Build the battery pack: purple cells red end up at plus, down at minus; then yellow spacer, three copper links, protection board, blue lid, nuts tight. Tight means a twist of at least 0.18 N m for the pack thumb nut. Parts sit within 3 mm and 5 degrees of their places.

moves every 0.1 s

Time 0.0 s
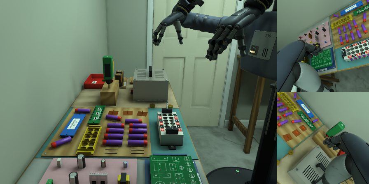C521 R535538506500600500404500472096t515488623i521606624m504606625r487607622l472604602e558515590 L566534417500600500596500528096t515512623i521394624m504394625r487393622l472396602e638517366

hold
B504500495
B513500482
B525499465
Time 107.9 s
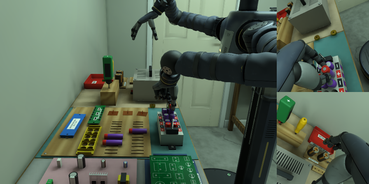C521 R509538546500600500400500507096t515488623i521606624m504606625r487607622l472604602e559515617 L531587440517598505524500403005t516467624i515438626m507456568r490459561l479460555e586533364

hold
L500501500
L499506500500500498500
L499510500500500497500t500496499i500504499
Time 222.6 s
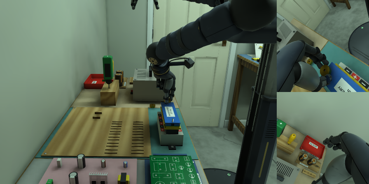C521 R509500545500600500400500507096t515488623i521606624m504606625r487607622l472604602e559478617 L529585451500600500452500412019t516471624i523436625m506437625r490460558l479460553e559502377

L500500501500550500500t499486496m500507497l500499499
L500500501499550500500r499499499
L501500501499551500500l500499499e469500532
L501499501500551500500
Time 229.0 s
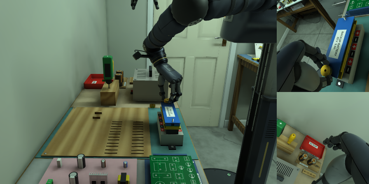C521 R509500546500600500400500507096t515488623i521606624m504606625r487607622l472604602e559477617 L529585452500600500425500566023t516474625i524436626m506435625r490457556l478459551e533501406

L500500500500449500500t499504500i500495500m500495500r500500501e513506479
L500501500500447500500t500504500i500493500m500495500r500502503l501502503
L500500500500447501500i500495500r500502506l500502505e520503471
L501500499500447501500t500501500r500501504l500501504
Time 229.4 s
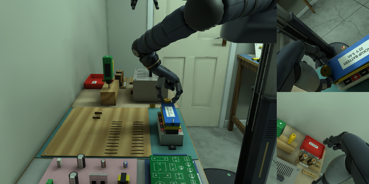C521 R509501546500600500400500507096t515488623i521606624m504606625r487607622l472604602e559478617 L529585452500600499400500493033t515477624i524430625m506430625r490459560l478461555e540504396

L500500500501448500500t500499500r500500502l500500502e527500467
L500500500501448500500t500499500r500500502l501500502
L500500500500448501500
L500500499500448501500r500500502e536494468
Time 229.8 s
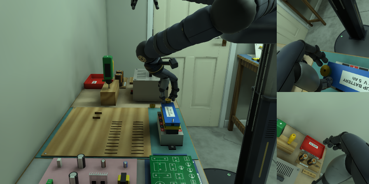C521 R509500546500600500400500507096t515488623i521606624m504606625r487607622l472604602e559478617 L529585451501600499434500425032t515477624i524430625m506430625r490459563l479461557e553504383

L501500499501448501500r500500502l500500502
L501499500501449501500r500500502
L501500500500455500500r500500502l500500502
L501500500500461500500e521490487
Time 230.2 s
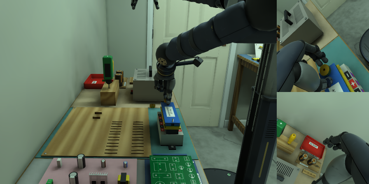C521 R509500545500600500400500506096t515488623i521606624m504606625r487607622l472604602e559478617 L529585451501600499492499400032t515477624i524430625m506430625r490459565l478461559e567501372

L500500501500464501500t500495500i500504500m500505500r500501501
L500500501500467501500
L502500501501470500500t500495500i500504500m500505500e519509493
L502500501501471500500t500496500i500504500m500505500
